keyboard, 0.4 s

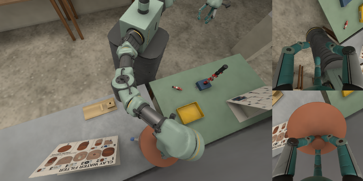R 131 582 2, 0 100 0, 75 0 -66, 22, tips 0 -18 145, 16 10 145, -17 11 145. L 511 633 832, -15 97 -20, 24 -16 -96, 52, tips 0 34 147, 29 -17 147, -29 -17 146. Base. Camera 1008, 2 92 39, 100 -3 0

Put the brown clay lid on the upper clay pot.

R> d4 f25 w3 q2 x14
